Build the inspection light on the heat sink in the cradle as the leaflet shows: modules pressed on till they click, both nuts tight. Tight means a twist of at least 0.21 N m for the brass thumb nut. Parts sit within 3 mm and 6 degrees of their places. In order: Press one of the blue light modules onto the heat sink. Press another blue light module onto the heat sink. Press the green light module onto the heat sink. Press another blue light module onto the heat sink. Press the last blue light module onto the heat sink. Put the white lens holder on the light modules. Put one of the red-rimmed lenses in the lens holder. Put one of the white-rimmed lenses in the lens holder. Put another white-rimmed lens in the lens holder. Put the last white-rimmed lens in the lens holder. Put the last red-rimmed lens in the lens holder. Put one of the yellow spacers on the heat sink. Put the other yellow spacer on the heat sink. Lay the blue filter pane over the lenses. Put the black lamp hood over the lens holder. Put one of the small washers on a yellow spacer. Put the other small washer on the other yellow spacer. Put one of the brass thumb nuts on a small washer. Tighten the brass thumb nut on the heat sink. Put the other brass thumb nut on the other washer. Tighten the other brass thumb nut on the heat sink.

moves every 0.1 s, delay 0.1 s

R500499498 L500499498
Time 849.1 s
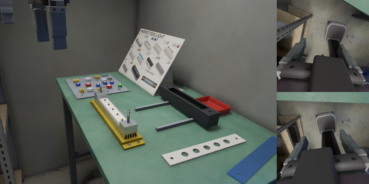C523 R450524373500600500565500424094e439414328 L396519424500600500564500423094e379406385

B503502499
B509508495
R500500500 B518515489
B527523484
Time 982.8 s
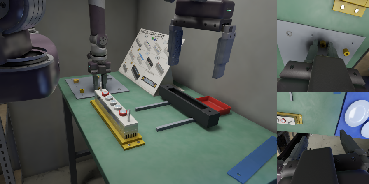C523 R529530356500600500571500430094e474431352 L457599487499600500412499453030e448471478

L499504500
L499501499
hold
L499499499500500500470
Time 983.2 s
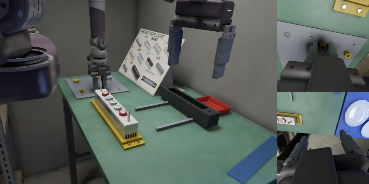C523 R529530356500600500571500430094e474431352 L457601487500600500412500453030e449474479

L499499500
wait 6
L500499499
hold
L499499499
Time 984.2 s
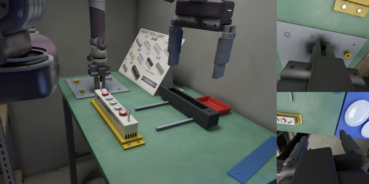C523 R529530356500600500571500430094e474431352 L457601487500600500412499453016e449474479

hold
hold
L499491499
L499480499
L500464498
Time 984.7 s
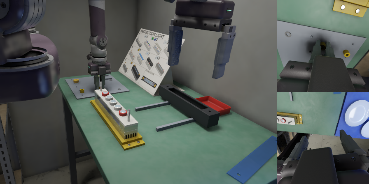C523 R529530356500600500571500430094e474431352 L457598486500600500412500453016e449472479

L501452495
L503446488
L506447481
L511456469
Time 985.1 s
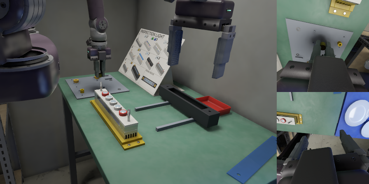C523 R529530356500600500571500430094e474431352 L458579484500600501412500453016e443456472

L516466459499501500500
L519481450
L521492446
L522498445
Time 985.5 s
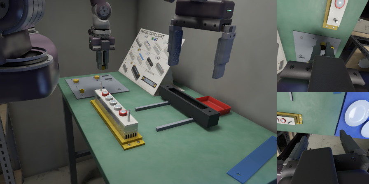C523 R529530356500600500571500430094e474431352 L464567469500600501411500454016e442444456

L522499445
L522499445
L521499444
L521499444
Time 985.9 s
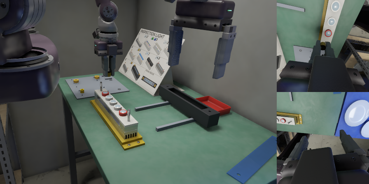C523 R529530356500600500571500430094e474431352 L474567444500600501411500454016e447444441

L521500444
L522500444
L522500444
L521499445499501500500
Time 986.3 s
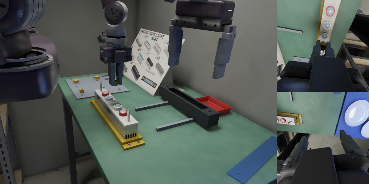C523 R529530356500600500571500430094e474431352 L483567421500600501411500454016e451447427

L521499446
L518499452
L515499461
L510499472
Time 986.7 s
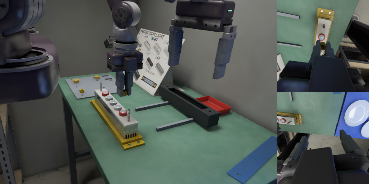C523 R529530356500600500571500430094e474431352 L492567400499600501411500454016e454451414

L506500483
L502500492
hold
L499499500
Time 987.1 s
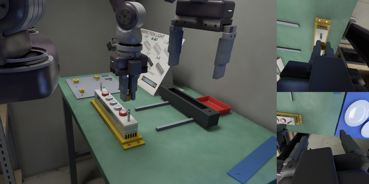C523 R529530356500600500571500430094e474431352 L494567394500600501411500454016e455454410

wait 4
L499499501
hold
hold
hold
L499504502
L500510503
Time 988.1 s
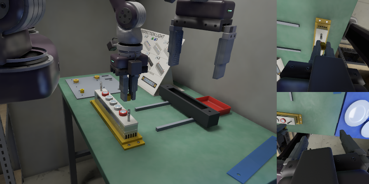C523 R529530356500600500571500430094e474431352 L495567394500600500411500454016e455454410

L501514503
L501515503
L501512502
L500508501
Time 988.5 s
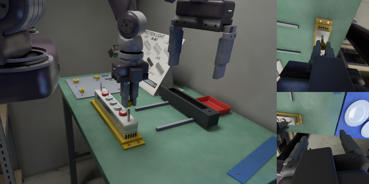C523 R529530356500600500571500430094e474431352 L495573395499600501411500454016e457457410

L499505500
L498505500
hold
hold
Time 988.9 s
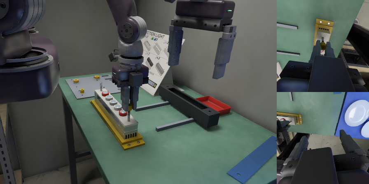C523 R529530356500600500571500430094e474431352 L496576395500600501411500454016e459460409

hold
L498503501
L498508501
L499512500
L499513500
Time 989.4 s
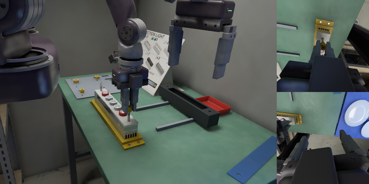C523 R529530356500600500571500430094e474431352 L495578395500600500411500454016e459461409

L499513500
L499512501
L499510501
L499506500
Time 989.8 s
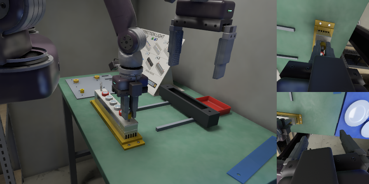C523 R529530356500600500571500430094e474431352 L495583395499600501411500454016e461466408

hold
L499500500
hold
hold
L499499501499500500514
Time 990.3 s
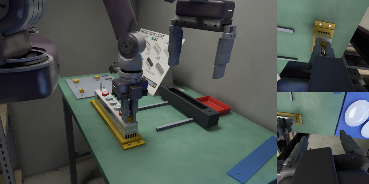C523 R529530356500600500571500430094e474431352 L496585395500600500411500454016e462467408

hold
hold
hold
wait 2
L498492500
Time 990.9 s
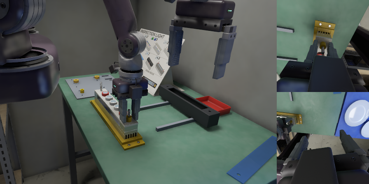C523 R529530356500600500571500430094e474431352 L496585395500600500411499454030e462467408

L498483501
L497474502
L494470506
L486476519
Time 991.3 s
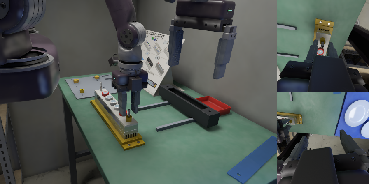C523 R529530356500600500571500430094e474431352 L495579396500600500411500454030e460462409

L477486533
L470494542
L467498546501500500500
L466500547
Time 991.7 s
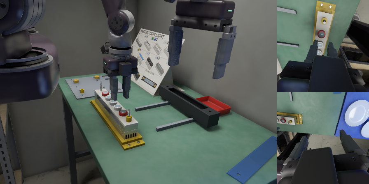C523 R529530356500600500571500430094e474431352 L488572407500600499411500454030e455453417

L466501547
L466501547
L466500548
L467500548
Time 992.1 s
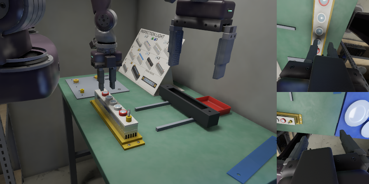C523 R529530356500600500571500430094e474431352 L473572429500600499411500454030e451448429

L466500548501499501500
L466500548
L466500547
Re500499500 L466501547e478500536
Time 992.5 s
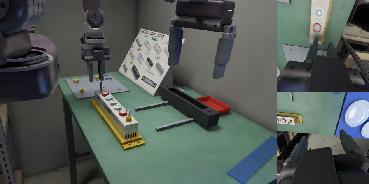C523 R529530356500600500571500430094e474431352 L460572449500600499411500454030e446446443

Re500498500 L466502547e472503534
Re500498500 L467506547e472507533
Re501498500 L467511546501499500500e476512534
Re501498500 L471521542e484521536
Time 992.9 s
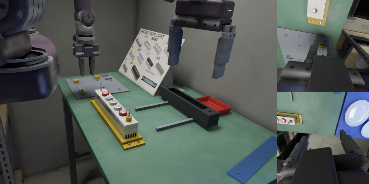C523 R529530356500600500571500430094e474430352 L448574465500600499411500454030e437447458

L475530536e494528540
L482534525e504531538
L491533514e506531529
L497524507e505524514
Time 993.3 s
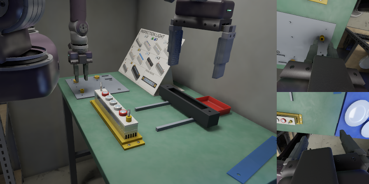C523 R529530356500600500571500430094e475430352 L437587480500600499412499453030e434458475

L498516502
L499507499
hold
hold
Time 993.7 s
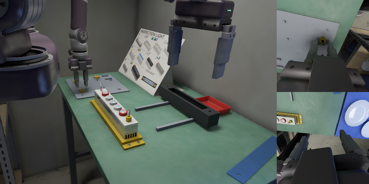C523 R529530356500600500571500430094e475430352 L437593481500600500412500453030e436465479

hold
hold
hold
L500499499
hold
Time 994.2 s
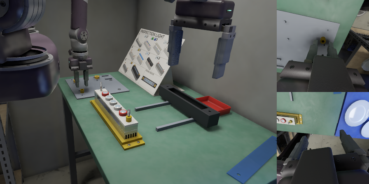C523 R529530356500600500571500430094e475430352 L437593481500600500412500453030e436465479

hold
hold
L500504499
L500510498
L499514498
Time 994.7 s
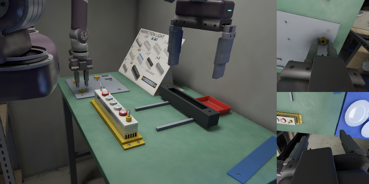C523 R529530356500600500571500430094e475430352 L437594481500600500412500453030e436466479

L499515499
L499512499
L499508499
L499504499
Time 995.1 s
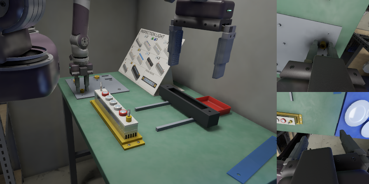C523 R529530356500600500571500430094e475430352 L438600480500600500412500453030e438472481

hold
hold
L500499500500500500470
hold
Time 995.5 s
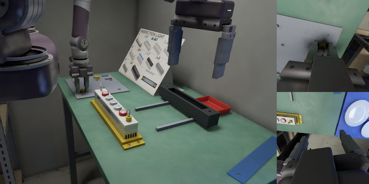C523 R529530356500600500571500430094e475430352 L437601480500600500412500453030e439473481

hold
hold
hold
hold
L499493500
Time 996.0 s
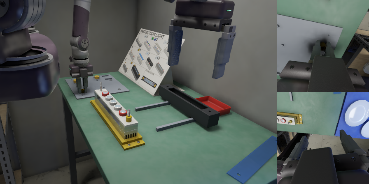C523 R529530356500600500571500430094e475430352 L438601480500600500412500453017e439473481

L499484499
L499471498
L501460497
Re500501500 L504453494e493455482
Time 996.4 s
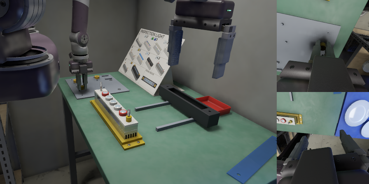C523 R529530356500600500571500430094e475430352 L438595480500600500412500453017e437467479

Re500502500 L508452490e495455477
L514456484499501500500e495461468
L521462478e495468461
L529473471
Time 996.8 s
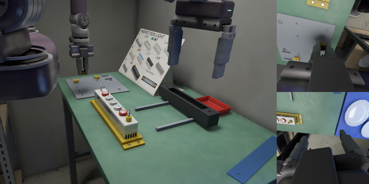C523 R529530356500600500571500430094e475430352 L441576477500600500412501453017e434448469

L534483467
L536492465499501500500
L535497466
L530500469
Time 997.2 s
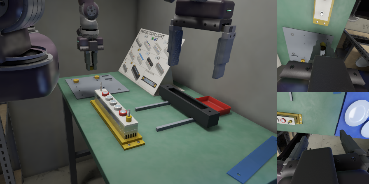C523 R529530356500600500571500430094e475430352 L454567464500600501411500454017e438442454

L524500475
L516499483
L509499490
L504500495
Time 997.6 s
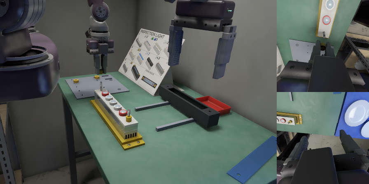C523 R529530356500600500571500430094e474430352 L465568454500600501411500454017e443443447

hold
hold
hold
L497504499
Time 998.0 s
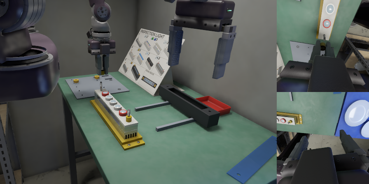C523 R529530356500600500571500430094e475430352 L466568453500600500411500454017e444444446

L497510498
L497514498
L497516498
L498513499
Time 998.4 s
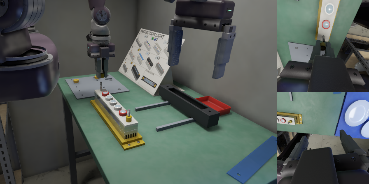C523 R529530356500600500571500430094e475430352 L465571452500600500411500454017e446446447

L498509499
L499505499
L499504500
L499503500
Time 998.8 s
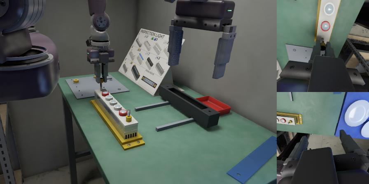C523 R529530356500600500571500430094e474430352 L465576452500600500411500454017e449450447

hold
hold
hold
L499503500
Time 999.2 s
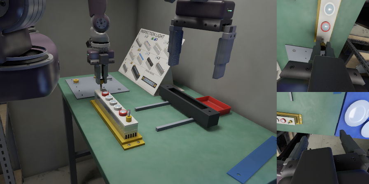C523 R529530356500600500571500430094e475430352 L465577452500600500411500454017e450451447

L499508500
L499511500
L499513500
L499513500
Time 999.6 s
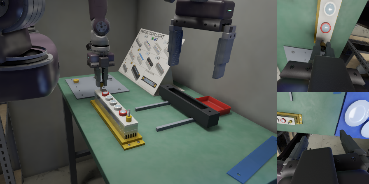C523 R529530356500600500571500430094e475430352 L465580452500600500411500454017e451453448

L499512500
L499509500
Re500499500 L499506500e499507500
L499503500e498504499
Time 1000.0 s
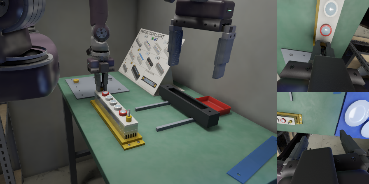C523 R529530356500600500571500430094e474430352 L465585452500600500411500454017e454458449

Le499502499
hold
hold
L499500500
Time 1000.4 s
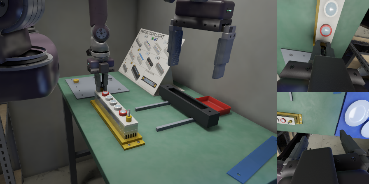C523 R529530356500600500571500430094e475430352 L465586452500600500411500454017e453459448

L499499500
Re500499500 L499499499e495501498
L500500499e496502498
L499500500e498502500
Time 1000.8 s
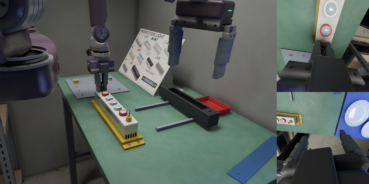C523 R529530356500600500571500430094e475430352 L465586452500600500411500454017e453459448

L499500501500501500500e500501502
Le500501502
L500500500
L499501500
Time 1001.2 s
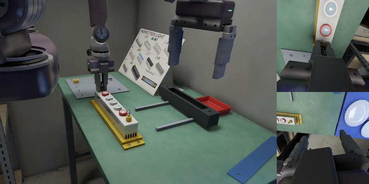C523 R529530356500600500571500430094e475430352 L465586452500600500411500455017e452459448

L498501499500499500500
hold
L499501500500500500500
hold
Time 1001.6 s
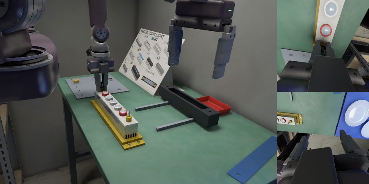C523 R529530356500600500571500430094e475430352 L465586452500600500411500454017e452459448

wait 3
L499500500
L499499500
L500499499
hold
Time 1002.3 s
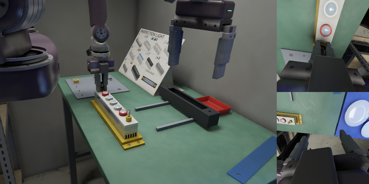C523 R529530356500600500571500430094e475430352 L465586452500600500411500454017e452459448

L499500500
L498500501500501500500
hold
L499500501
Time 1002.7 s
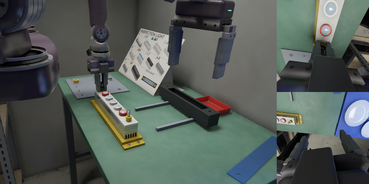C523 R529530356500600500571500430094e475430352 L465586452500600500411500455017e452459448

L499501499
L499501498500499500500
hold
L499501500
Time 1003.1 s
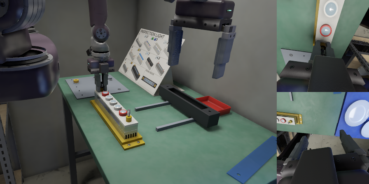C523 R529530356500600500571500430094e475430352 L465586452500600500411500454017e452459448

hold
hold
hold
L499501500500500500513
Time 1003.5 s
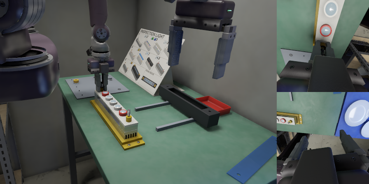C523 R529530356500600500571500430094e475430352 L465586452500600500411500454017e452459448

hold
hold
hold
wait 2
R504504502 L499493500
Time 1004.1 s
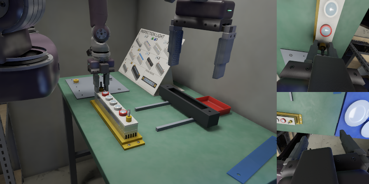C523 R529530356500600500571500430094e475430352 L465586452500600500411500454030e452459448

R511511505500501500500 L499484500
R521520509500502500500 L499469500
R529528513500502500470 L498457500
R535533515500503499500 L498449501
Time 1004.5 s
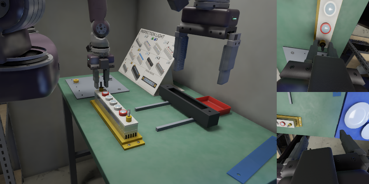C523 R533533357500600500571500429094e481433353 L465581452500600500411500454030e449453447

R537534516500503499500 L497447503499500500540
R538535517500503499500 L495446506499500500540
R538535517500503499500 L494448510500500501540
R538535517501504498500 L492451518500500501531
